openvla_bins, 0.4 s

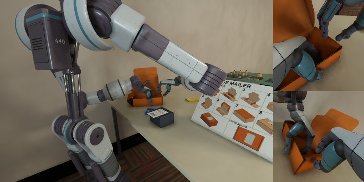R 221 16 1198, -23 79 57, -69 -55 48, 28, tips 22 34 153, 30 82 154, 6 82 155. L 136 98 1197, 40 91 10, -31 24 -92, 36, tips 22 -30 153, 29 -90 154, 6 -82 151. Base. Camera 481, -9 -95 -29

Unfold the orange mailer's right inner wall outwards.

127 129 128 128 128 128 60 128 128 128 128 128 128 128 128 128 128 128 128 128 128 128 80 128 128 128 128 128 128 128 128 128 128 128 128
